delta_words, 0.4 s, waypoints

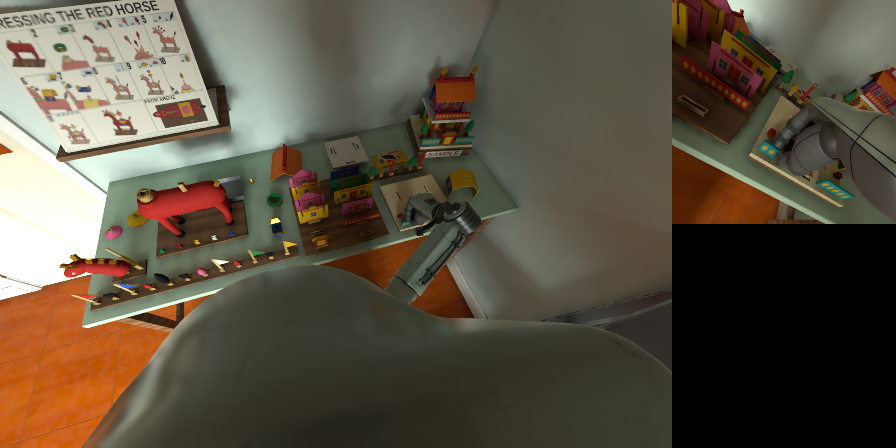R 276 793 468, -2 100 5, -25 -6 97, 0, tips 19 47 148, 31 65 150, 8 66 150, -14 52 68. Base. Head -19 60. Camera 840, 0 87 49, 100 0 0

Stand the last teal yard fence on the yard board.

R down 1 tipaway 0 open 5t500497500i500503500m500503500r500500500 B500500500
